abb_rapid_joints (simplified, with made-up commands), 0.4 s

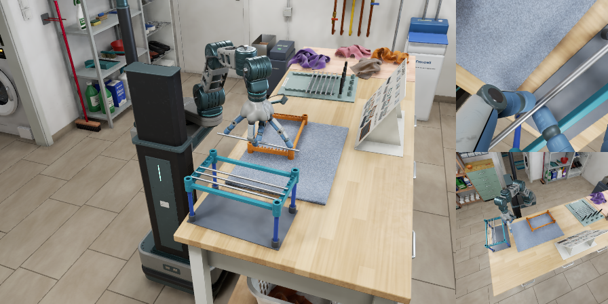R joints 110 22 26 62 1 92 51, -288 -476 1088, 0 0 -100, -100 7 0, 2, tips 0 -7 156, 117 0 143, 0 14 156, -117 0 144. Torso joints 573. Base. Camera -1401 -866 1812, 76 34 -55, 39 -92 -4
MoveAbsJ [110.2,21.8,25.9,62.3,1.3,91.8,50.6], v10, fine, tool0;
g_MoveTo 2.1;
Set_thumb [0.0,-7.5,156.3];
Set_index [117.4,0.0,143.2];
Set_middle [0.0,13.6,155.9];
Set_ring [-116.7,0.0,144.2];
Set_torso [573.1];
Set_base [0.0,0.0,0.0];

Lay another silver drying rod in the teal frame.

MoveAbsJ [109.9,22.0,25.5,62.7,0.8,91.7,51.3], v200, fine, tool0;
g_MoveTo 0.0;
Set_thumb [0.0,3.7,149.9];
Set_index [110.7,0.0,148.0];
Set_middle [0.0,-9.3,140.9];
Set_ring [-110.2,0.0,148.9];
Set_base [-77.4,-0.8,0.9];
